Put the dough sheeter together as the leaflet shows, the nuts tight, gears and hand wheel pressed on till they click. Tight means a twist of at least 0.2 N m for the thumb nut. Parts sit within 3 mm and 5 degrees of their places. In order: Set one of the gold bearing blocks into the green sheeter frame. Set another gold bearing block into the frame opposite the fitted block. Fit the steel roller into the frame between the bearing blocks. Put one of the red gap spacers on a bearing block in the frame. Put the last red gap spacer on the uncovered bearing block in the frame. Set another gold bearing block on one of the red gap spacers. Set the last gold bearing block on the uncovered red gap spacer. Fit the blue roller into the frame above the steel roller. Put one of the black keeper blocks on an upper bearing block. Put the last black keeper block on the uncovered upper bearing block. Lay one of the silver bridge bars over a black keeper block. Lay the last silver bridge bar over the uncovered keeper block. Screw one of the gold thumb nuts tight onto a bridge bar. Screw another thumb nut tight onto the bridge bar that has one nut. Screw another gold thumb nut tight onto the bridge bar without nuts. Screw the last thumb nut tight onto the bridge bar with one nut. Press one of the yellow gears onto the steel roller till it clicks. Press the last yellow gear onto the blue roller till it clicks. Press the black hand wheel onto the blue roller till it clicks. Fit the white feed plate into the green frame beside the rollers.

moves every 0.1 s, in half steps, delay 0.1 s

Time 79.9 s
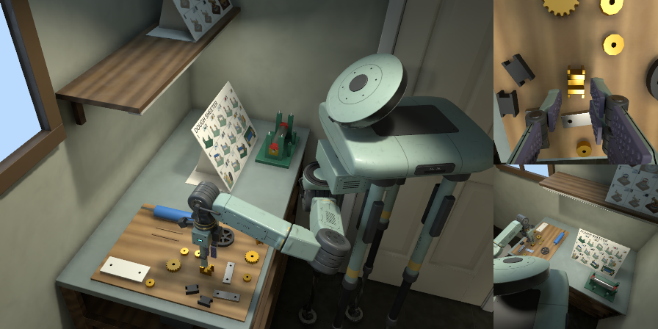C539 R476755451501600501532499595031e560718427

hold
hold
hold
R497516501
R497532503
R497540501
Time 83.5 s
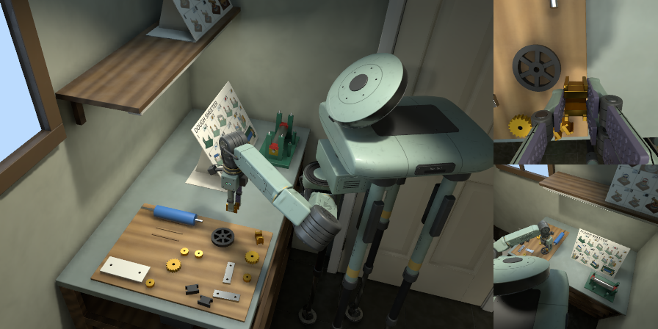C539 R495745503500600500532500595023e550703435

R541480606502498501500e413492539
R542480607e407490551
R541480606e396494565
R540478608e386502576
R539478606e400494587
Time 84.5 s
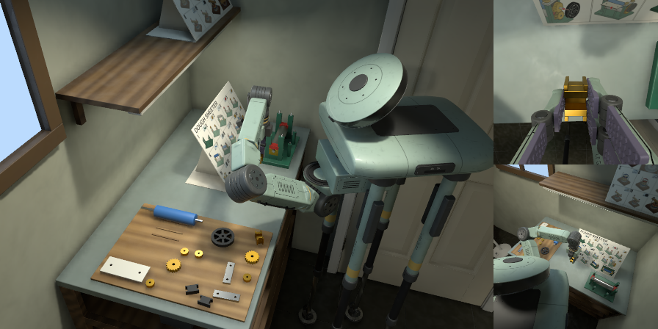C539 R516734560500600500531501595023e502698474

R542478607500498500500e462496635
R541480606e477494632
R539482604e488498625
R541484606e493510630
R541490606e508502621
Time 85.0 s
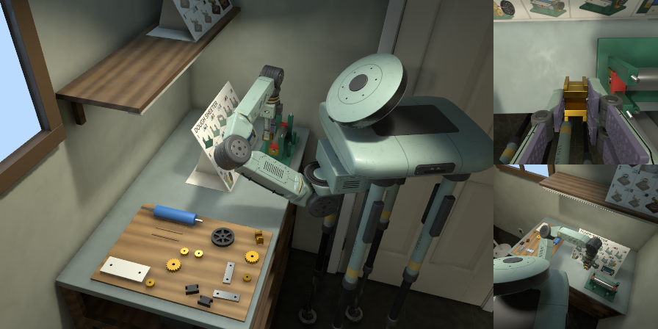C539 R527729588500600499530501595023e493697510

R542494609e522494611
R541498606e524508611
R541500606e529514609
R539504606e541506600
R539504606504498501500e550500590
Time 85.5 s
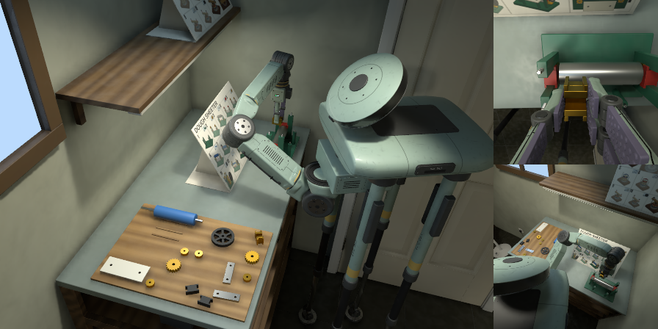C539 R537727616500600499530501595023e498699543

R539506604
R534508595
R526506574
R517504550
R506502525
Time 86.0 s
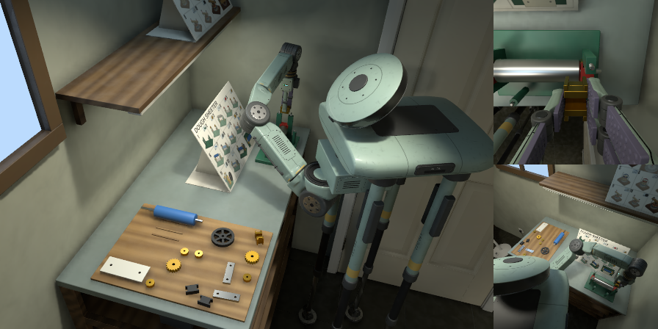C539 R547729642500600499529501596023e512699565

hold
hold
hold
R498514499
R498528499498500499500
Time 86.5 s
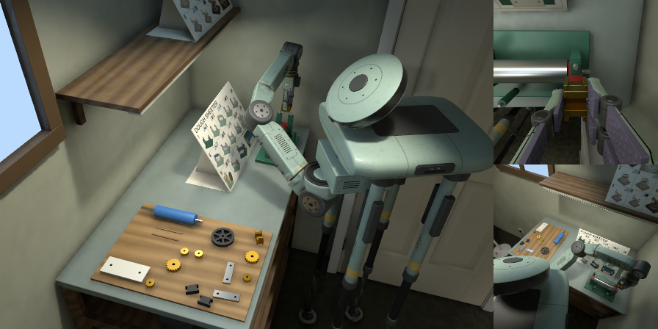C539 R548730645500600500529500596023e514700567

R496530501
R497522501
R500528500
R501534498
R500540500
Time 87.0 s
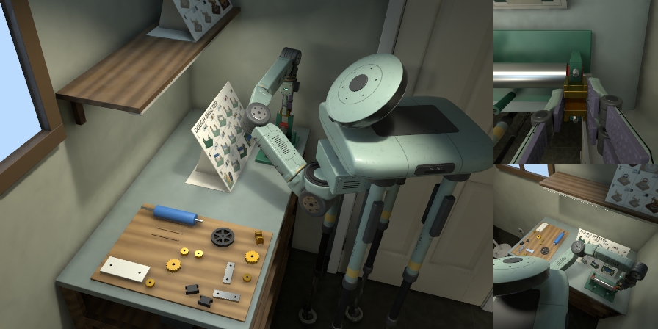C539 R548738645500600499529501596023e511703567

R500540500
R500534500
R500522500
R500510500
hold
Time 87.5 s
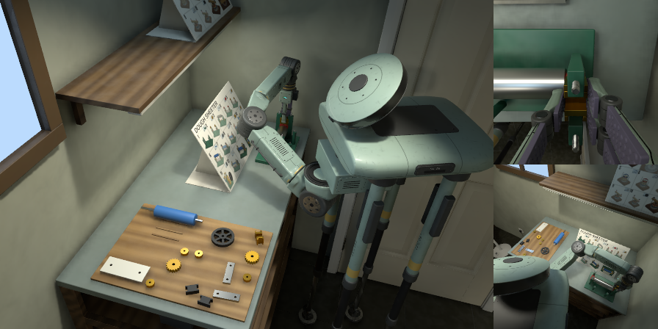C539 R548746645500600499529501596023e508706567

hold
R500500500500500500510
R500500500500500500508
hold
hold
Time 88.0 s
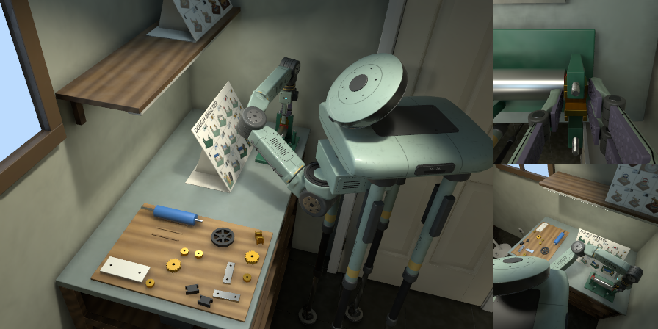C539 R548747645500600499529501596030e508706567

R500496500
R500476500
R501452498
R501432498
R498426493
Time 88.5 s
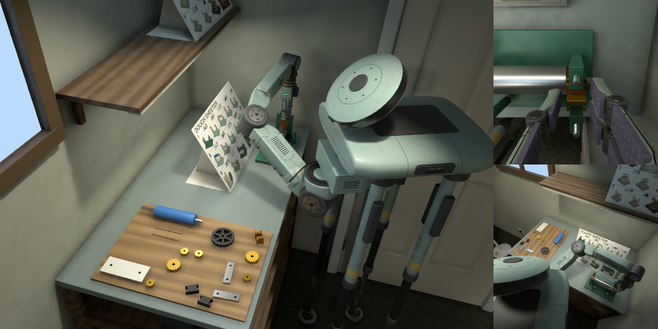C539 R548740645500600499529501596031e510704567

R494436473500504500500
R488454448500508500500e480484464
R482474420500514500500e458492444
R480488403500518500503e444498427
R477498391498522499500e441504417
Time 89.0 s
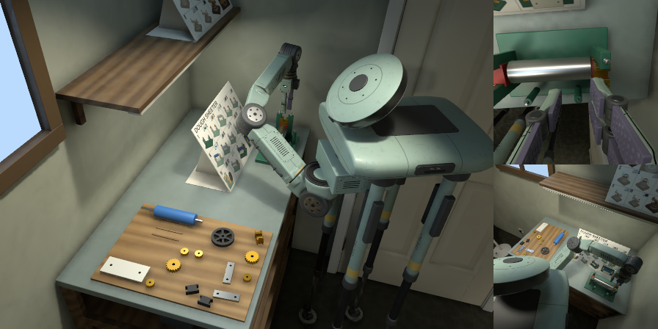C539 R545727632500600500536500593031e508698559

R476504389498522499500e445514418
R477510391498520499500
R477512391498520499500
R476514389498520499500
R476516389498520499500e458538417
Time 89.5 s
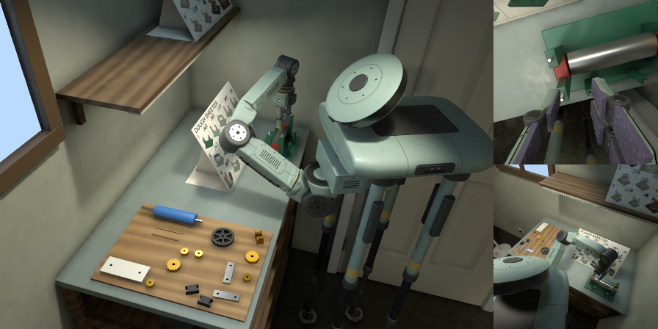C539 R539728603500600501553499585034e494702536

R476518389496520499500e468528405
R476518393496520499500e480518394
R478520389498522499500e490516383
R478520389498522499500e504508368
R479522392498522499500e513510365
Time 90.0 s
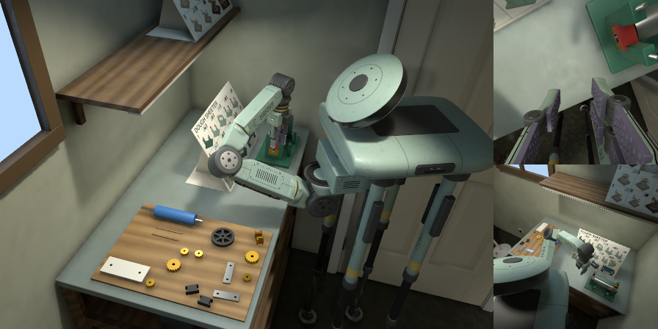C539 R534733573500600501569499573034e487709509

R478524394498522499500e524516365
R478526394498522499500e538520359
R479526392498522499500e556520356
R479526392498522499500e568528358
R479528392498524499500e581536363
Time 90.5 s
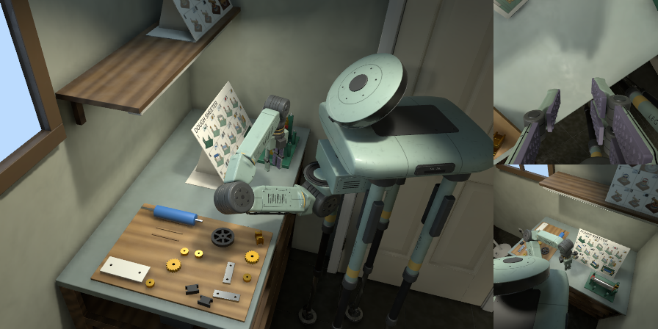C539 R528740545500600501582500558034e495713471

R479528392498524499500e593544371
R479528392498524499500e605550381
R479528392498522499500e613554394
R478528394498522499500e619556409
R477528391498524499500e637548419
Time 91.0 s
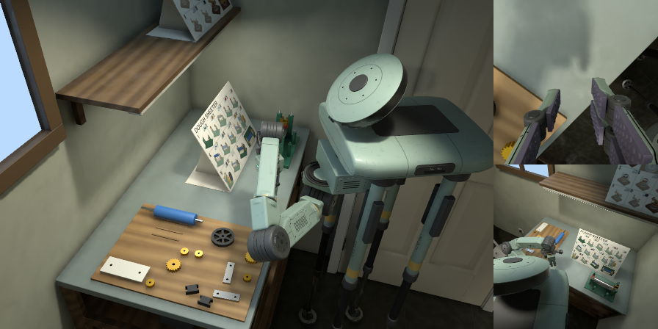C539 R523747516500600500592500539034e521726439

R478528396500522500500e647534437
R481528399499522502500e650524453
R483526406497520501500e632516470
R485520425497516501500e596514483
R487514449500510500500e563506494
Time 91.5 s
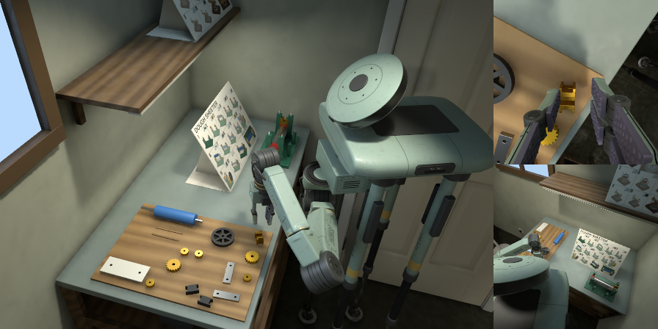C539 R518754490500600500598500521034e558736423

R494508475
R499502491497502501500
hold
hold
R497516501e515492501
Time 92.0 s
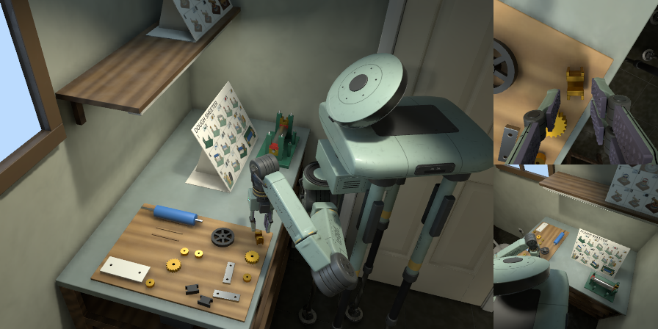C539 R517755485500600500598500517034e566737423

R497532501500498500500e534486501
R500540500e542486501
R500540500e540490501
R500536500e533490502
R500528500e525492502
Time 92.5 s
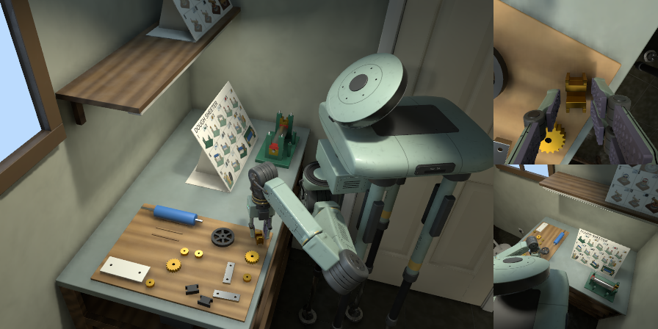C539 R517764485500600500598500518034e573734423

R500514500e513498500
Re504500499
hold
R500500500500500500478
hold
hold
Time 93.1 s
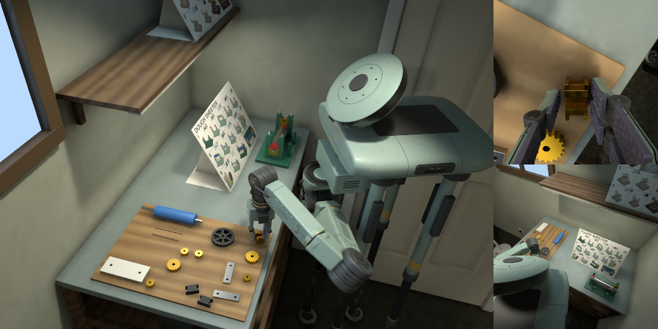C539 R517767485500600500598500518031e576733423

hold
hold
hold
hold
hold
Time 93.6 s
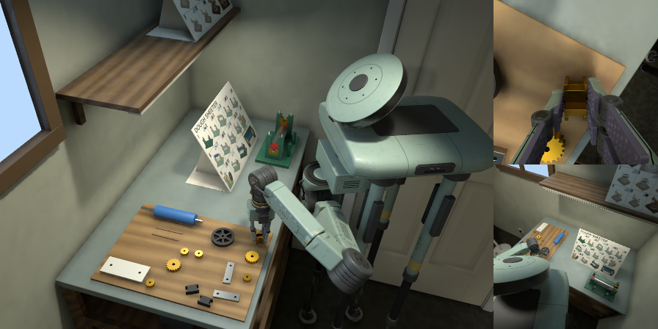C539 R517767485500600500598500518023e576733423

hold
hold
R500478506e507468504
R501454515500498500500e503444509
R508438540500488500500e486424516
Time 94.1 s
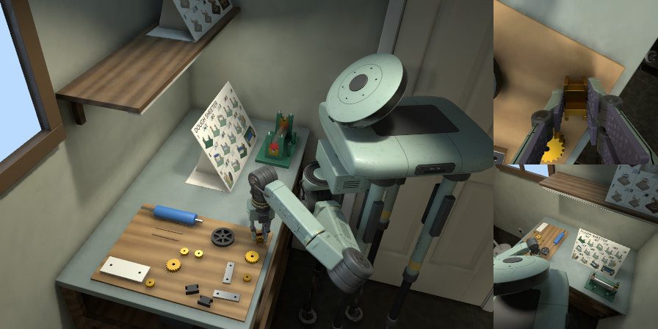C539 R517764486500600500598500518023e577727424

R511436567502480501500e473414523
R513442587500474500500e464400532
R516452598501470498500e446410535
R516460604503470499500e415436533
R517464607503470499500e391454536
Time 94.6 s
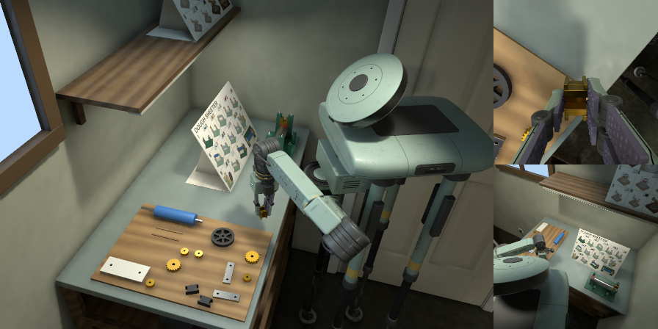C539 R520750504500600499593501536023e569707431

R517466607503470499500e384458546
R517468607502470501500e386456559
R517468609502472501500e388454572
R518468605502472501500e395458581
R519468607503470499500e382472596
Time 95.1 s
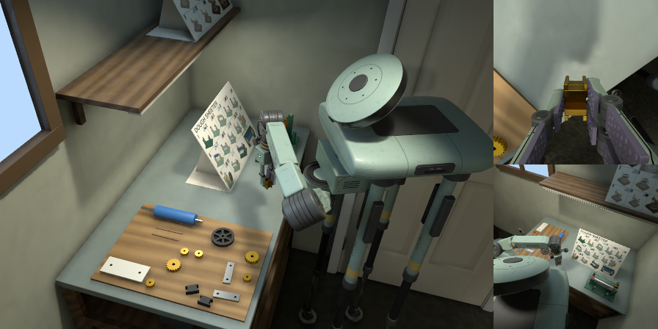C539 R524741532500600499581501559023e540694444

R518470609503470499500e369492610
R517470609500472500500e372504626
R517470609500472500500e389508636
R517474609502472501500e414508638
R517476607502472501500e434506636
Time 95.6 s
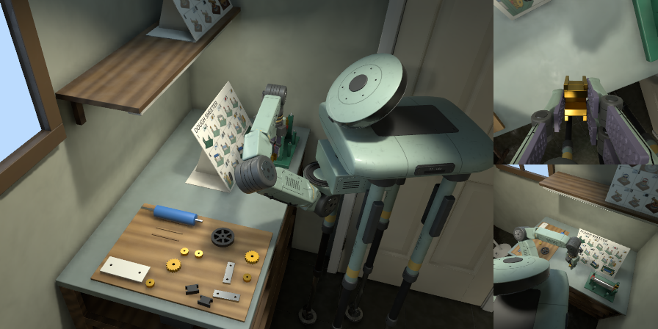C539 R528733561500600499562501578023e508690475

R518480609502472501500e452506638
R518486609502472501500e469508631
R517494607502472501500e483508621
R513502599502474501500e492510607
R511506575502480501500e494516582
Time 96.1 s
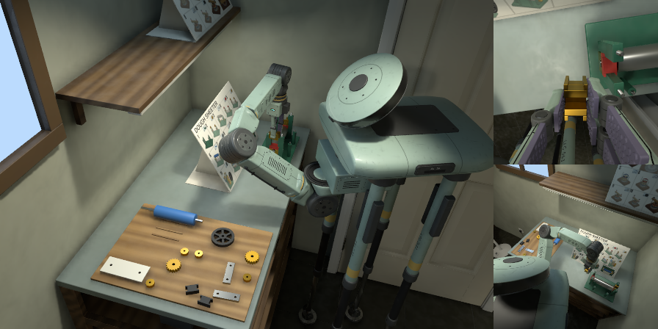C539 R533728590500600499540501592023e497692511

R507506549502486501500e492520556
R501502523502492501500e494514530
R499500508
hold
hold
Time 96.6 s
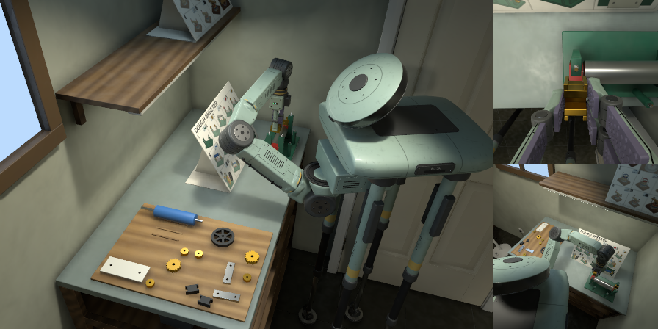C539 R534729602500600500529500596023e495695525

R500516500e487522508
R502530501e478540516
R502530501e481534513
R501522498
R501526498
